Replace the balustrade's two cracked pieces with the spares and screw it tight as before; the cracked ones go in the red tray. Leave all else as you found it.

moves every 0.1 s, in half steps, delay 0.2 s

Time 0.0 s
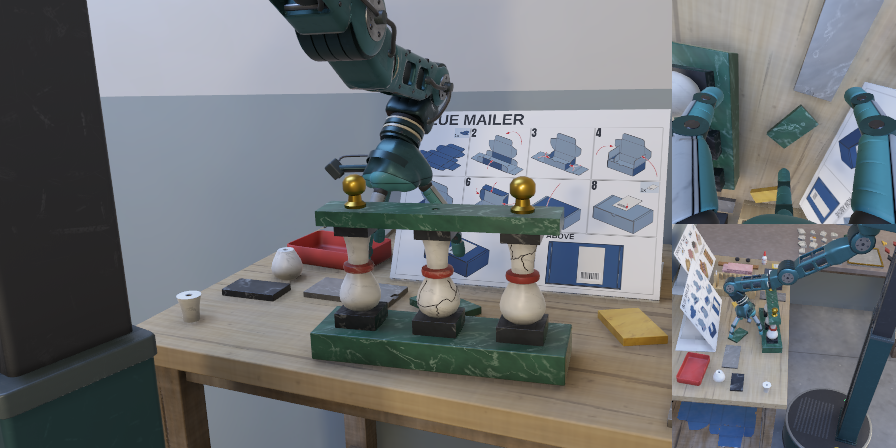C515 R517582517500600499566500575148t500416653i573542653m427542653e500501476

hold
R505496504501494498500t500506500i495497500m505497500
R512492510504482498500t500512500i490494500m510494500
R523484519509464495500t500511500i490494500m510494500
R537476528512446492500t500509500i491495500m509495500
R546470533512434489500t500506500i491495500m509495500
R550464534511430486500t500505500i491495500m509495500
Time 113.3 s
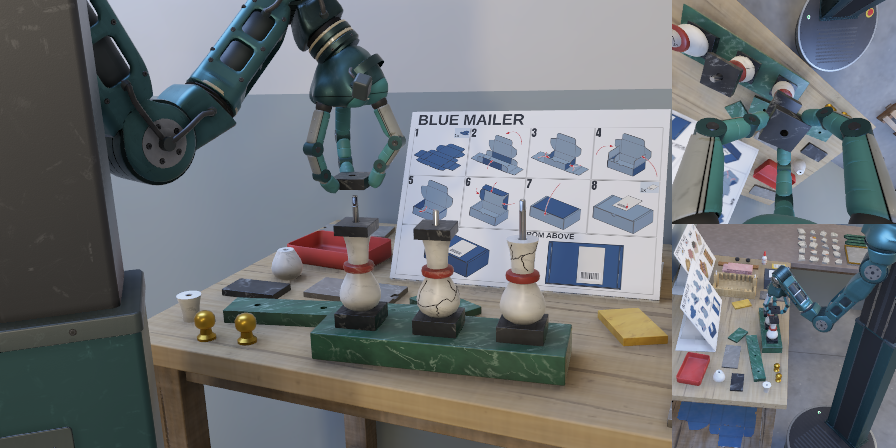C515 R500549487500600500407500536046t500472651i528516652m472516652e444529457

R501508498501500498500i474489489m526489489
R501516498i474489489m526489489
R500522500501502498500i474489489m526489489
R500530500i474489489m526489489
R500538500i474489489m526489489
R500536500i474489489m526489489
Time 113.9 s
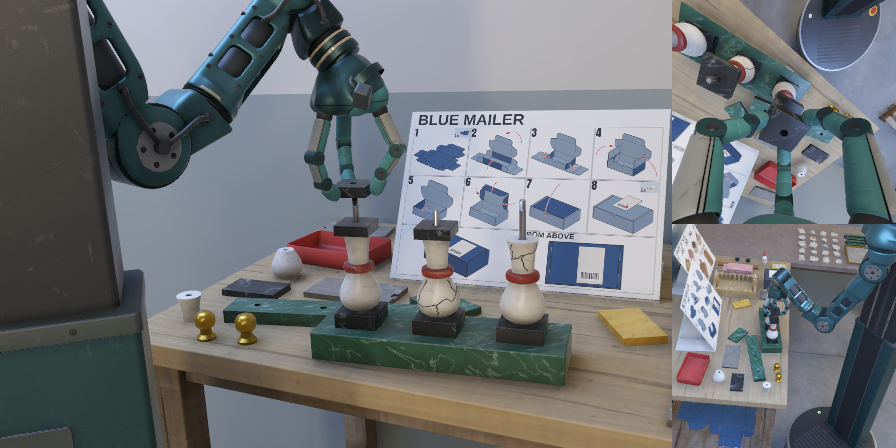C515 R501552487501600501407500536046t500472651i528516652m472516652e442530456

R498530499i474489489m526490489
R500518500t500506498i486494496m514495496
Rt500499500i499500500m501500500
Ri501500500m499500500
Rt500499500i501501500m499501500
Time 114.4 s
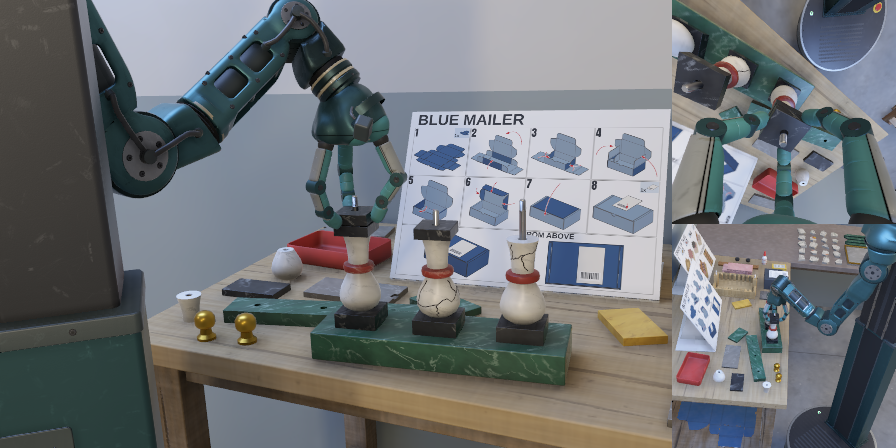C515 R501560487501600501407500536046t500471651i528516652m472516652e439532453

R500502500t500498500i501501500m499501500
Rt500497500i502501500m498501500
Rt500493501i505503500m495503500
Rt500493501
Rt500494501i503502500m497501500
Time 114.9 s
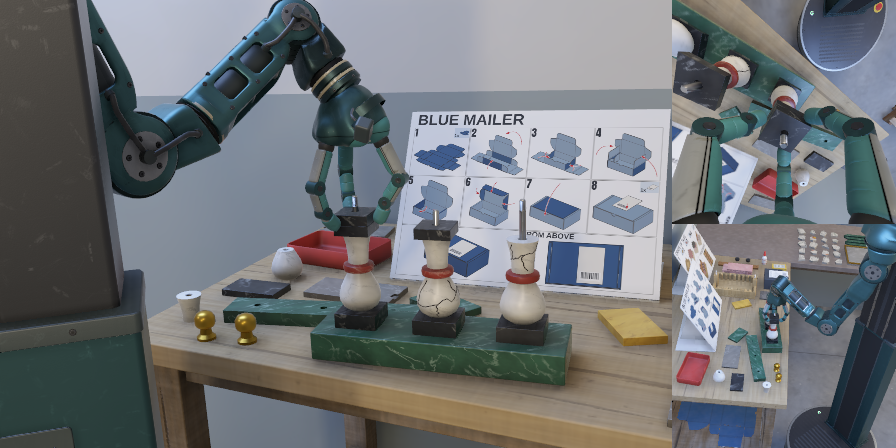C515 R501561487501600501407500536053t500468651i531518652m468518652e439532453

hold
hold
Rt500499500
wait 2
R500486500t500497500i501501500m498501500
R500468500
R500444500
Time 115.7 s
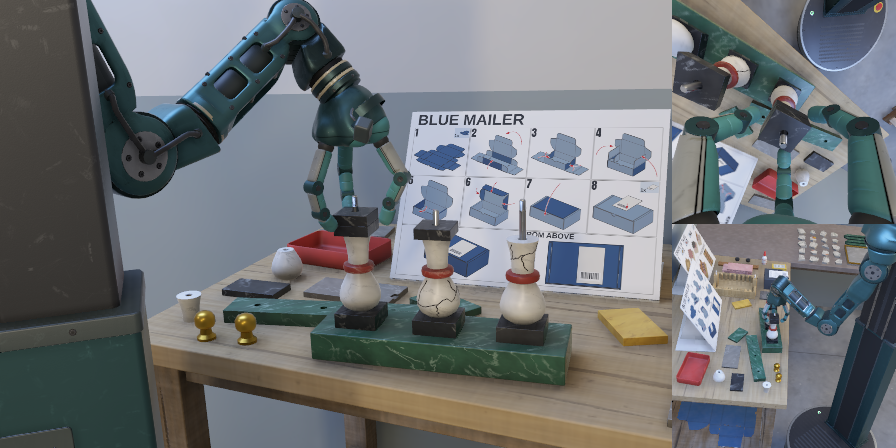C515 R501561487501600501407501536064t500460652i535520652m465520652e439532453

R503428500
R514430495500506500500
R530446490498516499500
R559476481498532496500
R582508473496546495500
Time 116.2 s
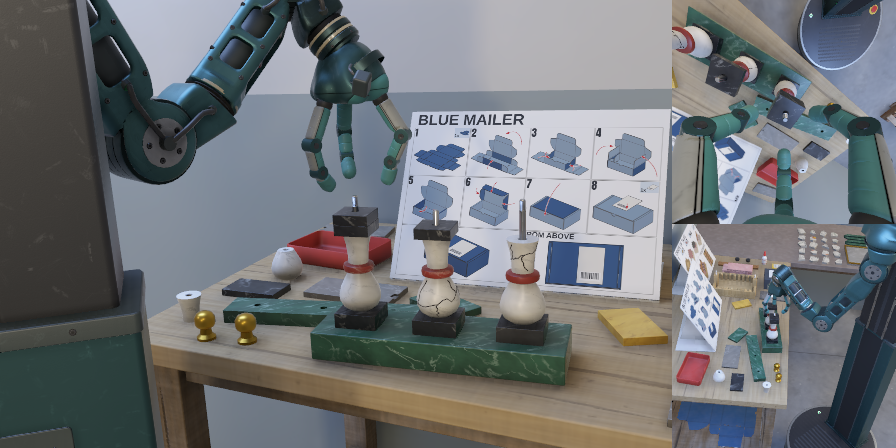C515 R502546486501600501408501538067t500458652i536521652m463521652e445528458

R585532468498550499500
R577542470502548504500
R552534476504536505500
R531522485503524502500
R512510494
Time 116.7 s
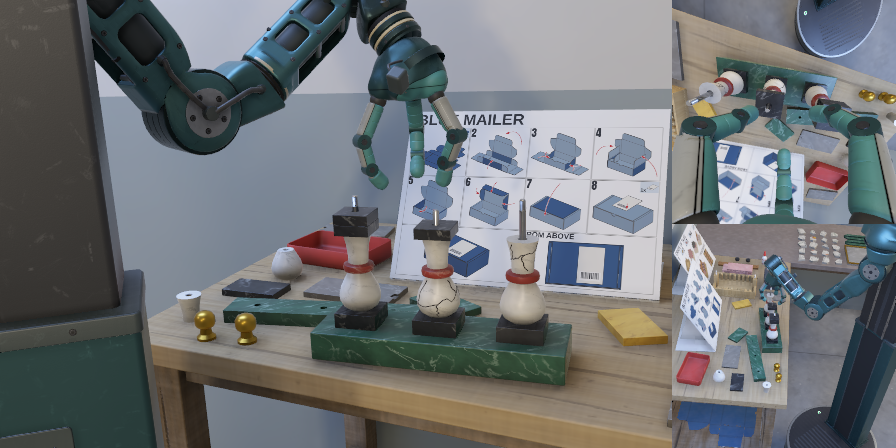C515 R521548479501600499429502570067t500457652i536521652m463521652e458521460

R501502498
hold
hold
R500506500
R500516500
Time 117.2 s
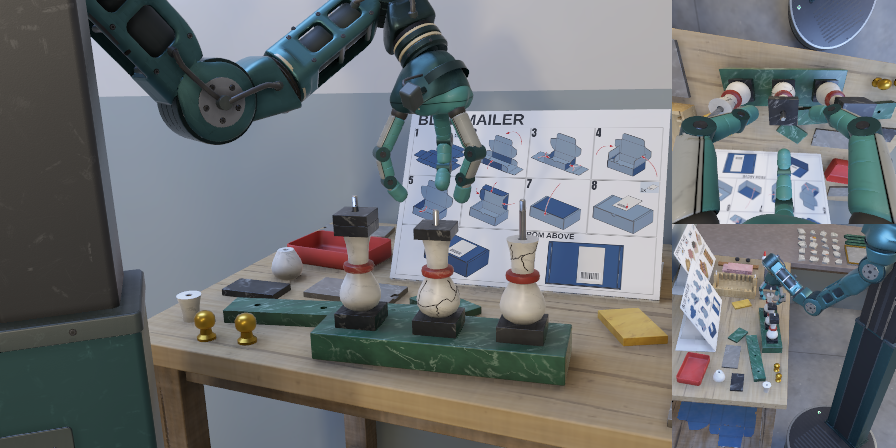C515 R525551477500600500437500578068t500457652i536521652m463521652e462520460

R500536500499502502500
R499556502
R499570502
R500574500t500502500i498499500m502499500
R500566500t500504500i496498500m504498500
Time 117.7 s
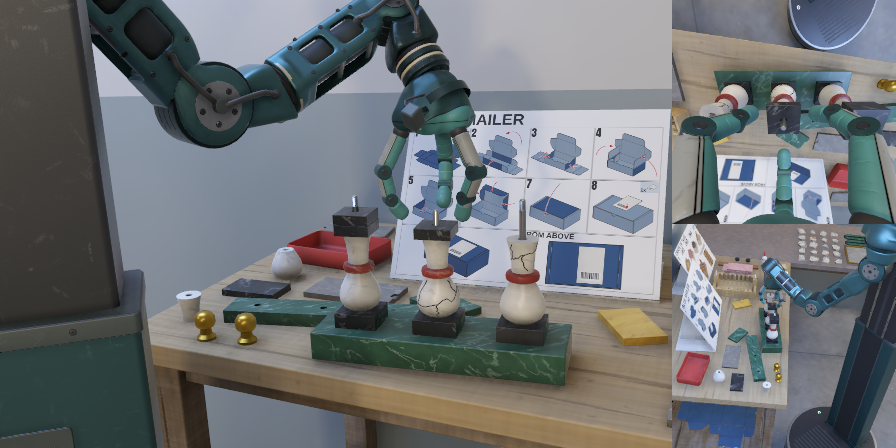C515 R525559477499600500437500578068t500457652i536521652m463521652e460521459

R498556499t500507500i494496500m507496500
R500542500t500511500i490494500m510494500
R500528500t500511500i490494500m510494500
R500512500t500511500i490494500m510494500
Rt500502500i497498499m503498499
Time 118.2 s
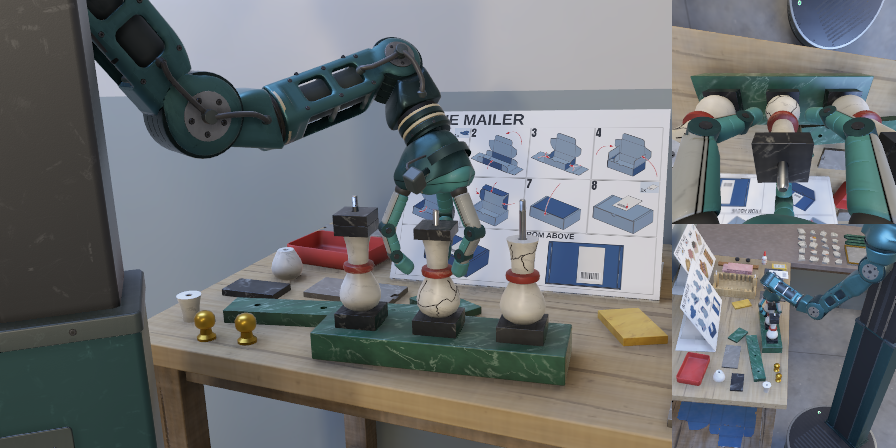C515 R525576477499600500437500578053t500465652i530517652m469518652e458523458

Rt500506498i492495497m509495497
Rt500511495i486492493m515491493
R500496500t500515494i483490492m518489491
R500482500
R500464500t500513495
R500444500
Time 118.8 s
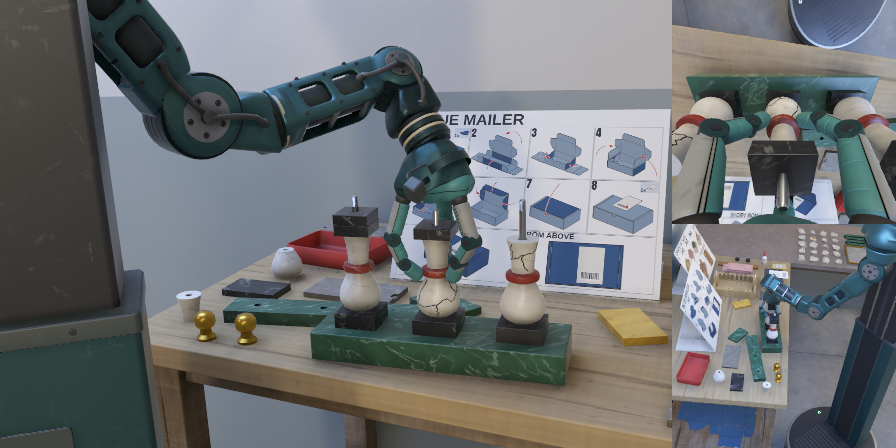C515 R525577477500600500437500578035t500473651i522513651m478513652e458523457

R500430500
R500424500
R500426500
R500428500
R503428500
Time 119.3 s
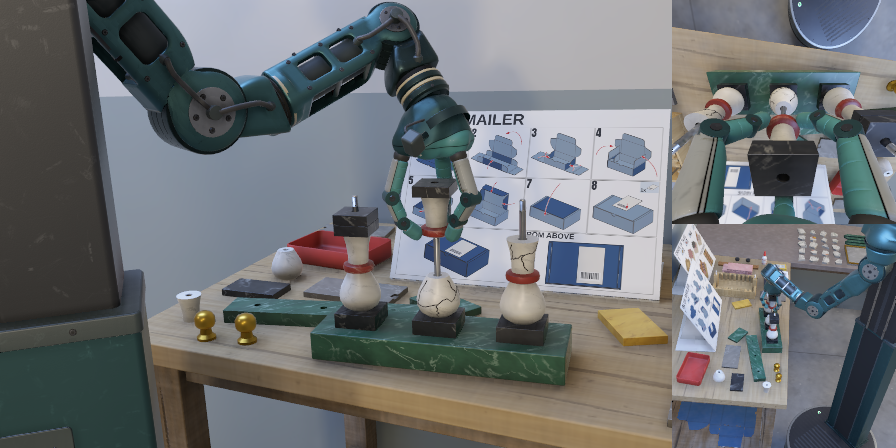C515 R525562477500600500437500578034t500473651i522512651m478513652e459522458

R515440493
R532456486
R558480475
R580498469
R584512467
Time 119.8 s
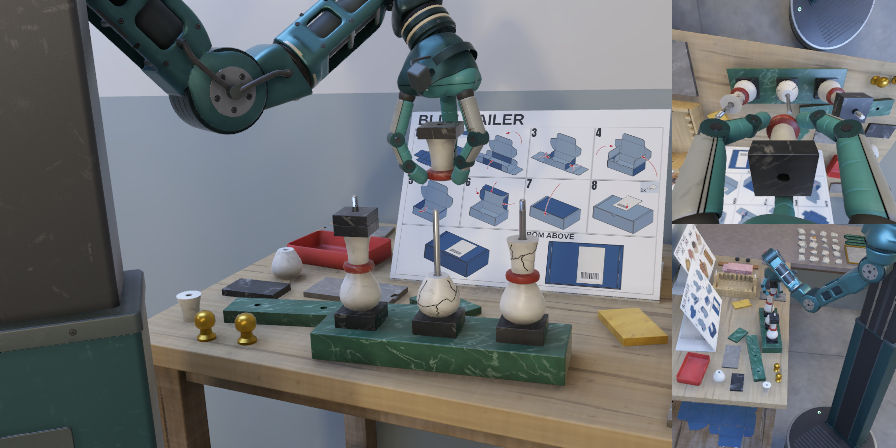C515 R528546476500600500437500578034t500473651i522512651m478513652e466516461

R574518470
R553516479
R531510488
R512504497
hold
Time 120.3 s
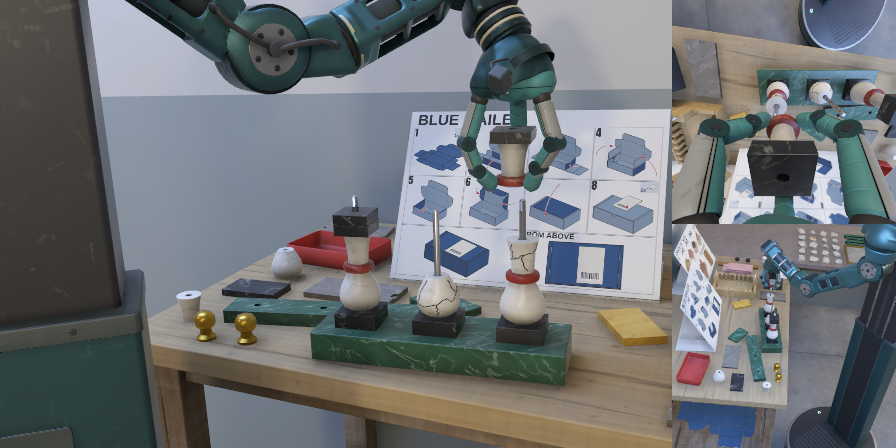C515 R548548468499600500437499578034t500473651i522512651m478513652e478506458

Ri485490493m516489492
R500500500i485490493m516489492
Ri485490493m516489492
R498506499i485490493m516489492
R498514499498498499500i485490493m516489492
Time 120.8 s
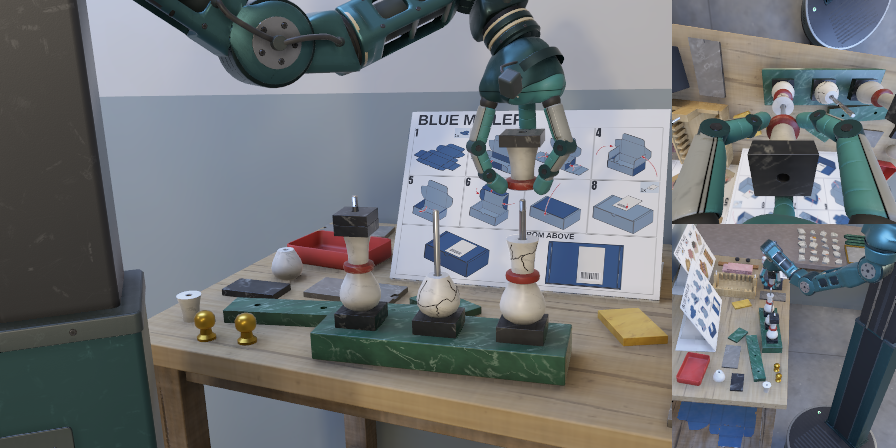C515 R550549468499600500437500578034t500473651i522512651m478513652e479505458

R498522499i485490493m516489492
R499524502i485490493m516489492
R500530500i485490493m516489492
R500534500i485490492m516489492
R498536499i485490492m516489492
